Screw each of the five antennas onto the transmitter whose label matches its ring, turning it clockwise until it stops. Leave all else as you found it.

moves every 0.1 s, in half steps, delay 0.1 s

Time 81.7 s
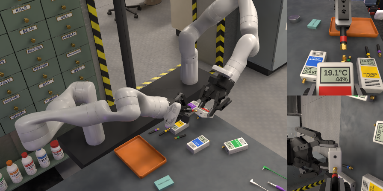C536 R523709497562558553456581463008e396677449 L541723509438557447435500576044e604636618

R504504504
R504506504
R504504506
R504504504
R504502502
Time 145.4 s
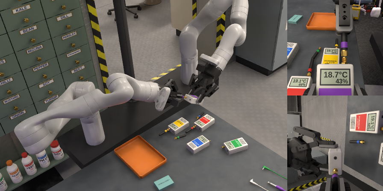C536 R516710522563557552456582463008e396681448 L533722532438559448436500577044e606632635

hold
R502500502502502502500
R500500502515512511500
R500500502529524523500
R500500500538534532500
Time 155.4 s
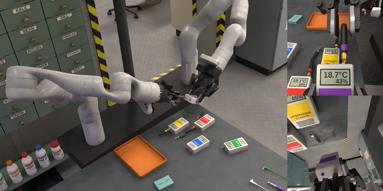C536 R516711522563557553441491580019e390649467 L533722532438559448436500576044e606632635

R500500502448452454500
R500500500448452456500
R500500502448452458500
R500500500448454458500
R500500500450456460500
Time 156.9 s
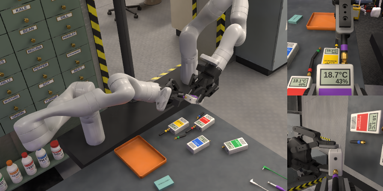C536 R517711522563557553457582463019e395678449 L533722532438559448436500577044e606632635

hold
hold
hold
hold
hold
hold
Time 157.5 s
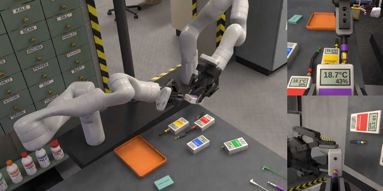C536 R516711522563557552456582463008e395678449 L533722532438559448436500577044e606632635

R500500500506506504500
R500500500519518515500
R500500500531528527500
R500500500540536532500
R500500500544540536500
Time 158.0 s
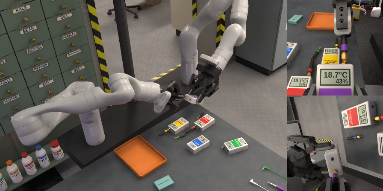C536 R517711522563557553437577491008e393672452 L533722532438559448435500576044e606632635

R500500500546542540500
R500500500548544540500
R500500502550546540500
R500500500550546542500
R500498500550546544500
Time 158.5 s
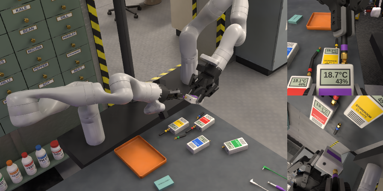C536 R516711522563557553422543546008e390661458 L533722532438559448436500577044e606632635

R500500500550548544500
R500500500552548544500
R500500500552550544500
R500500500552550546500
R500500500552548546500
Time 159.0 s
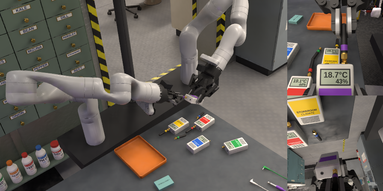C536 R516711522563557553455472585008e390645470 L533722532438559448435500576044e606632635

R500500500552548544500
R500500500552548546500
R500500500552548546500
R500500500550546544500
R500500500548546542500
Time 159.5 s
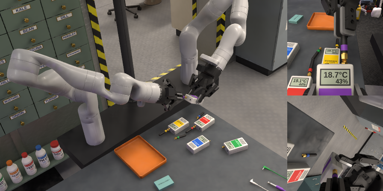C536 R516711522563557553516424563008e394634481 L533722532438559448435500576044e606631635

R500500500548544540500
R500500500546542540500
R500500500544542538500
R500500500544540538500
R500500500542538536500
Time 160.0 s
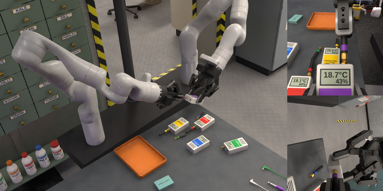C536 R516711522563557553562422510008e399625491 L533722532438559448435500576044e605631635

R502500500540538534500
R500500500540538534500
R500500500540536534500e534472544
R500500500540536534500e547466558
R500500500540536534500e549468560
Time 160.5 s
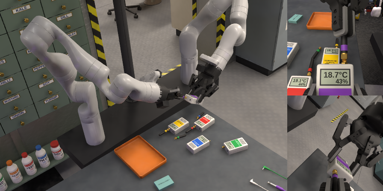C536 R516711522563557553578453458008e408618502 L533722532439559448435500576044e605631635

R500500500538536534500e547474556
R500500500538536534500e542480550
R500500500538534532500e540484544
R500500500535534530500e536488536
R500500500533532530500e529492531
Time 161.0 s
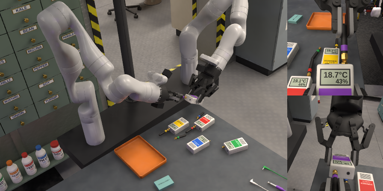C536 R516711522563557553564499423008e419613515 L533722532438559448436500576044e606631635

R500500500535532530500e527494527
R500502498535532530500e527496523
R500502500533532530500e525496521
R500500500533530530500e523496521
R500500500535530528500e523498519
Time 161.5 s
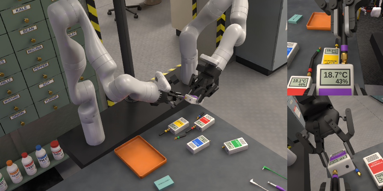C536 R517711522563557552532542415008e426611522 L533722532438559448436500576044e606632635

R500500500535532528500e523498517
R500500500535532528500e521500517
R500500500535530528500e521500515
R500500500535530528500e523500513
R500500500535530528500e523500515
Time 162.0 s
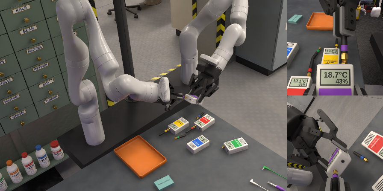C536 R517711522563557552491572432008e432611526 L533722532438559448435500576044e606631635

R500500500533530528500e521500515
R500500500533530528500e521502515
R498500500533530528500e519502511
R500500500533530526500e512502505
R500500500527524521500
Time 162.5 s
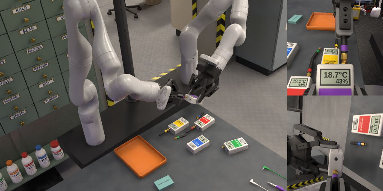C536 R516711522563558552454582465008e436611530 L533722532438559448436500576044e606632635

R500500500514510509500
R500500500504502502500
hold
hold
R498498500500500500511
hold
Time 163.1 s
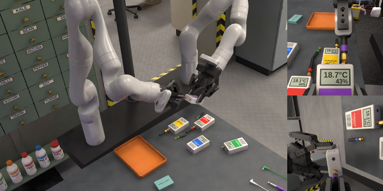C536 R517711522563557552448581473008e437611530 L533722532438559448436500577044e606631635

R500500500
hold
hold
hold
R500500500494494494500
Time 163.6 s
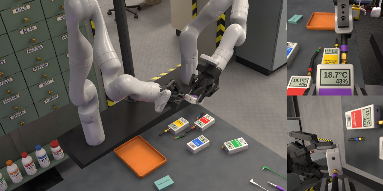C536 R516711522563557552448581473019e437611530 L533722532438559448436500576044e606632635

R500500500479482483500
R500500500471472475500
R500500500467468474500e487500489
R500500500465468472500e477498485
R500498500465470472500e475498485
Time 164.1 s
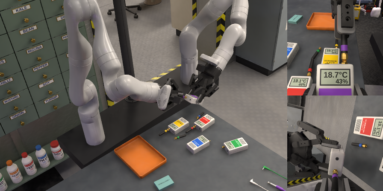C536 R517711522563557553473579445019e434611528 L533722532438559448436500577044e606632635

R498500500467470472500e477500485
R500500500467470472500e479500485
R500500500467470474500e479500485
R500500500465468472500e479500485
R498500498465468472500e479502483
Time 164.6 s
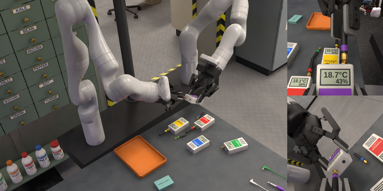C536 R517711522563557552514558420019e428611523 L533722532438559448436500577044e606632635

R500500500467470472500e477502481
R500500500467470472500e477502481
R500502500465468472500e477504481
R500500500465468470500e475504477
R500500500465468470500e473506477
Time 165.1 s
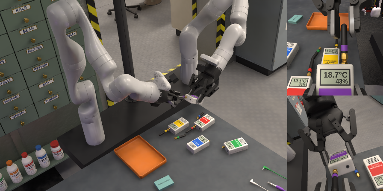C536 R516711522563557552548524416019e423612519 L533722532438559448436500577044e606632635

R500500500465468472500e471506475
R500500500463466470500e469508469
R500500498462466468500e464512466
R500500500462466468500e460516458
R500500500460464468500e456520452
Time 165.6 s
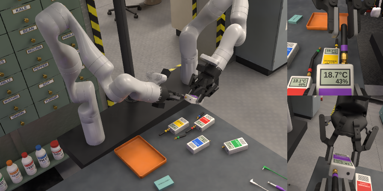C536 R517711522563557552575474439019e413615508 L533722532438559448436500577044e606632635

R498500500458462466500e451526446
R500500500458462466500e447534436
R500500500458462466500e455536442
R500498498458462464500
R500498500458462464500
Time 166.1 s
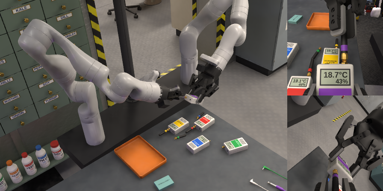C536 R517711522563558552573432487019e401623494 L533722532438559448436500577044e606632635

R500500502458462464500
R500502502456460464500
R500502500454458462500
R500500500454458462500
R498500500452458460500
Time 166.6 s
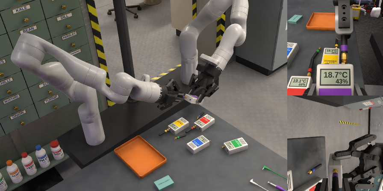C536 R517711522563557552543418538019e397629486 L533722532438559448436500577044e606632635

R500498500450456458500
R500500500450452458500
R502500500448452456500
R500500502446452457500
R498500502446452457500
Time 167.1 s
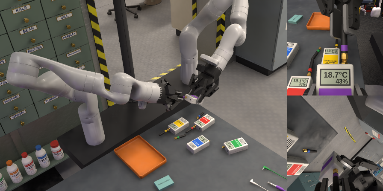C536 R517711522563557552479448583019e391640474 L533722532438559448436500577044e606632635

R500500500446450455500e492550456
R500500500446450457500e494552456
R500500500446452457500e498548462
R500500500448452456500e498546466
R500500500448452458500
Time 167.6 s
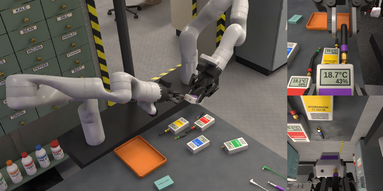C536 R516711522563557552430512571019e390654463 L533722532438559448436500576044e606632635

R500500500448452458500
R500500502450454458500
R500500500450454458500
R500500500452456460500
R502500500454458460500
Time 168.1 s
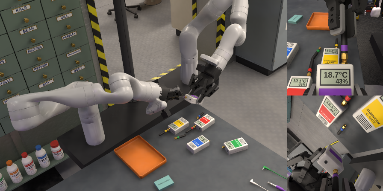C536 R516711522563557552427566515019e392668454 L533722532438559448436500576044e606632635

R500500502454458462500
R500500500456462466500
R500500500463468472500
R500500502475478481500
hold
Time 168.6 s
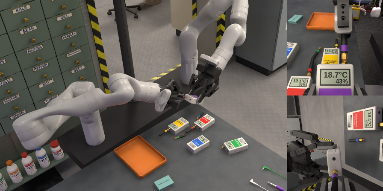C536 R516711522563557552454582466019e395678449 L533722532438559448436500577044e606632635

hold
R500500500500500500481
hold
hold
hold
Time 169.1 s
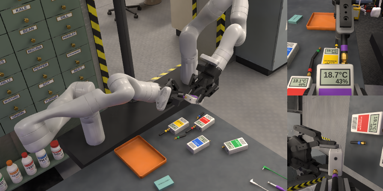C536 R516711522563557552458582461014e395680449 L533722532438559448436500577044e606632635

hold
hold
hold
R500500500508508508500
R500500500523520519500
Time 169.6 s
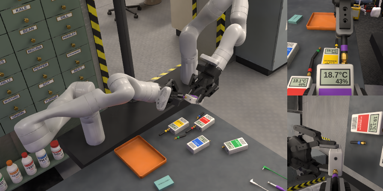C536 R516711522563557552455582464008e395679449 L533722532438559448436500577044e606632635

R500500500535532528500
R500500500542538534500
R500500500546542538500
R500500500548544540500
R500500500548544540500
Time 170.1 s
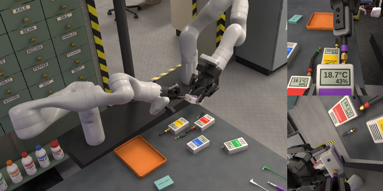C536 R516711522563557553426565518008e391667455 L533722532438559448435500576044e606632635

R500500500548546542500
R500500500550546544500
R500500500550546542500
R500500500552548542500
R500500502552550546500
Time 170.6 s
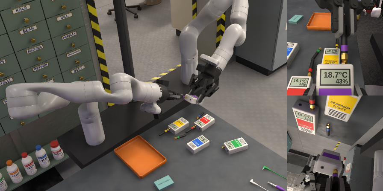C536 R516711522563557553431510571008e390654463 L533722532438559448435500576044e606632635

R500500500552550546500
R500500500552548546500
R500500500554548545500
R500500500552550544500
R500500500552550546500
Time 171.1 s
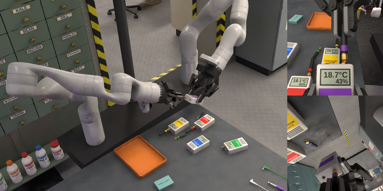C536 R516711522563557553480446582008e391641474 L533722532438559448435500576044e606632635

R500500500552548546500
R502500500550546542500
R500500500548544542500
R500500500548544542500
R500500500546542540500
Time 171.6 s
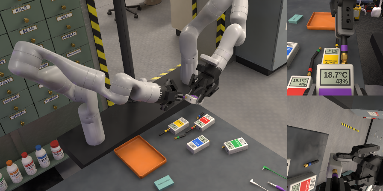C536 R516711522563557553540418541008e396630485 L533722532438559448435500576044e606631635

R500500500544542538500
R500500500542540536500
R500500500542538536500
R500500500542538534500
R500500500540536534500
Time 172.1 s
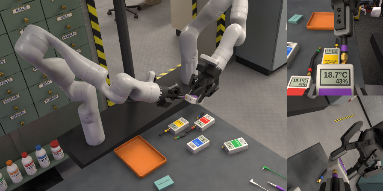C536 R516711522563557553572433485008e401622495 L533722532438559448435500576044e606631635

R500500500538534532500
R500500500538534532500
R500500500538534532500
R500500500536534532500e534476542
R500502500536534532500e545474554
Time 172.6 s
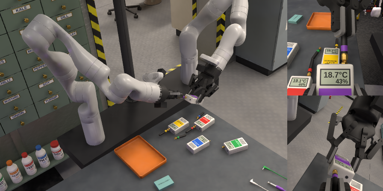C536 R516711522563557553576471441008e408617504 L533722532438559448435500576044e606631635

R500500500538534532500e545476552
R500500500538534532500e540482546
R500500500536534532500e536486540
R500500500536534532500e534488536
R500500500535534530500e531492531
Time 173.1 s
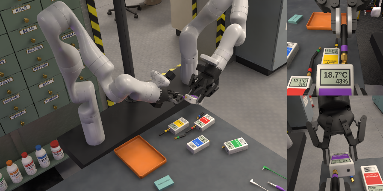C536 R516711522563557553553518417008e419612515 L533722532438559448436500576044e606631635

R500500500535532530500e527494527
R500500500535532530500e527496523
R500500500535532528500e525496521
R500500500533532528500e523498519
R500500500535530530500e523498517
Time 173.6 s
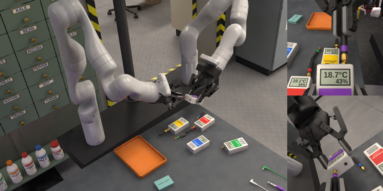C536 R516711522563557552515557419008e426611522 L533722532438559448436500577044e606631635

R500500500535530528500e523500515
R500500500535532528500e523500515
R500500500533530528500e521500517
R500500500533530528500e521500515
R500500500535530528500e521500513
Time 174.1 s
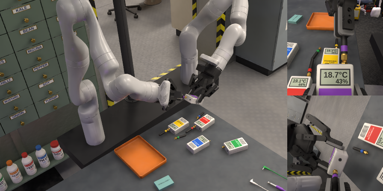C536 R517711522563558552474579445008e432611527 L533722532438559448436500576044e606631635

R500500500535530528500e516502509
R500500500533530526500e510500506
R500500500523522519500
R500500500510508508500
hold
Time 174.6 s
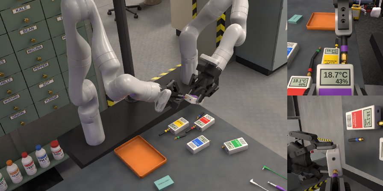C536 R517711522563558552448581472008e434611528 L533722532438559448436500577044e606632635

hold
R498500500500500500511
hold
hold
hold
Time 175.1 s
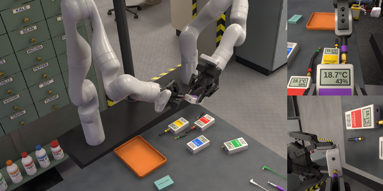C536 R516711522563557552448581473008e434611528 L533722532438559448436500576044e606631635

hold
hold
hold
R500500500492492492500
R500500500479480481500e492500492
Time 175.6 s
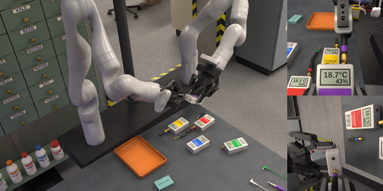C536 R516711522563557552451582469019e434611528 L533722532438559448436500577044e606632635

R500500500471472475500e483500487
R500500500467470474500e479500487
R500500500465470472500e477500487
R500500500465468470500e477500485
R500500500465468472500e479500483
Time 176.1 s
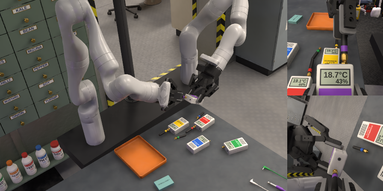C536 R516711522563557552487575435019e429611524 L533722532438559448436500577044e606632635

R500500500465470472500e479502483
R500500500467470472500e477502483
R500500500467468472500e479502481
R500500498465468472500e477504479
R500500498465468472500e473504479
